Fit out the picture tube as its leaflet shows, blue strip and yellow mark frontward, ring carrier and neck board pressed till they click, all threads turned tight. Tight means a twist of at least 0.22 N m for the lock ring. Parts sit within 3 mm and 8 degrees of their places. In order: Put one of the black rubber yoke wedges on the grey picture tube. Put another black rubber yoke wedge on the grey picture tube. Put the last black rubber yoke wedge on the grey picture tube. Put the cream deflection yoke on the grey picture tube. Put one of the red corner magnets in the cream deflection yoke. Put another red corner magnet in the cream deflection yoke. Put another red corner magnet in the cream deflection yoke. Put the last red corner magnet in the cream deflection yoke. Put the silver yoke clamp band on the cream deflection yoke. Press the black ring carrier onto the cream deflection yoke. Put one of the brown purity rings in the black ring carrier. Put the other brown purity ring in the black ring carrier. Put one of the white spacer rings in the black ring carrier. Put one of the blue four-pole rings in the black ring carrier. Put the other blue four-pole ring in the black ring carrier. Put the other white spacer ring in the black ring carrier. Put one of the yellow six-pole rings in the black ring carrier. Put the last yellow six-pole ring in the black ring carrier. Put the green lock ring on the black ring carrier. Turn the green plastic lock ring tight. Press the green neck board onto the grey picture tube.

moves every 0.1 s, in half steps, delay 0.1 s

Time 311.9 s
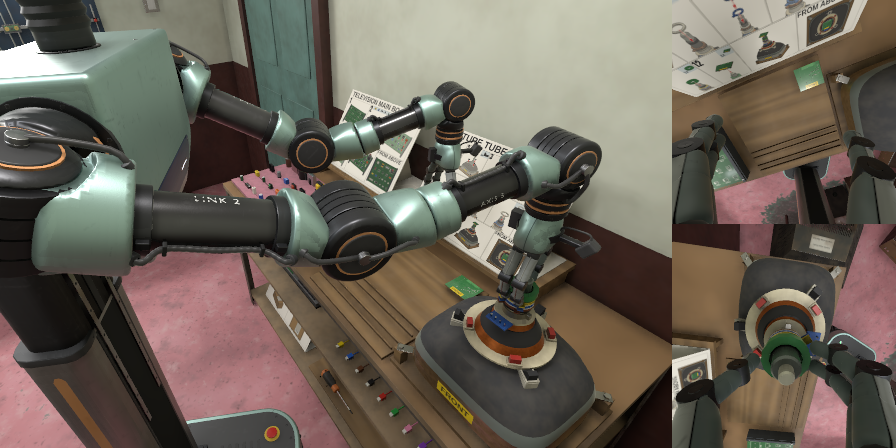C534 R573620377500600500426500432055t500464645i512537646m488535646e498570351 L558624460500600500514500401126t500575645i512426647m488426647e480582449

R496496499500474500500
R496494499500446500500
R495494497500418500500
R496496499500400498500
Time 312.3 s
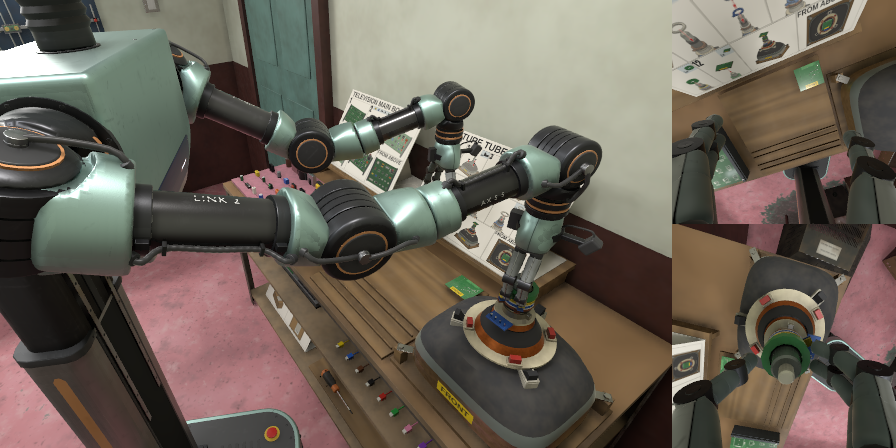C534 R573619377500600500440500420058t500462645i512537646m488537646e498569351 L558624460500600500514500401126t500575645i512426647m488426647e480582449

R494498499500390498500
R494498499500386500500
R496498499500386500500
R495498497500386500500
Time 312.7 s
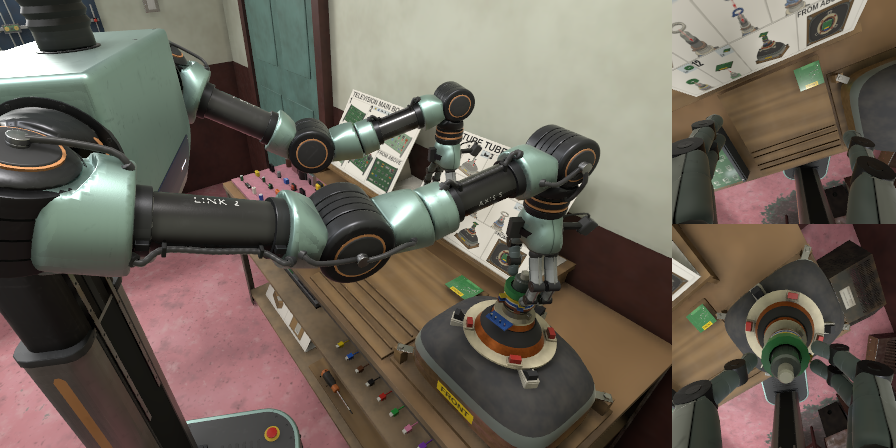C534 R573619377500600500513500401058t500462645i512537646m488537646e497570351 L558624460500600500514500401126t500575645i512426647m488426647e480582449

R495498497500388500500
R495498497500386500500
R496498499500386500500
R496498499500386500500
